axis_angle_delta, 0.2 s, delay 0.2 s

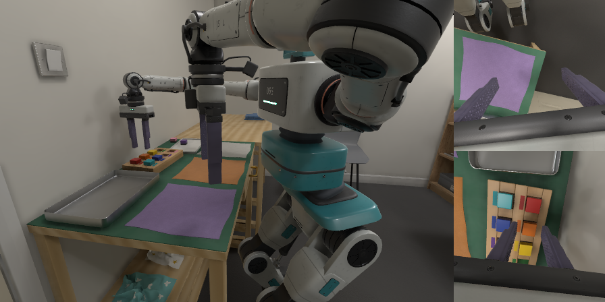R 579 -321 98, 0 0 -100, 89 -45 0, 48. L 350 175 183, 0 0 -100, 0 100 0, 128. Base. Camera 403 622 357, -19 -93 -31, -98 20 -1

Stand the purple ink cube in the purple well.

right position: -3.9 -6.8 -0.2; rotation: -0.06 0.22 0.97 1.8
left position: 0.0 0.0 0.0
base: 0.0 0.0 0.0
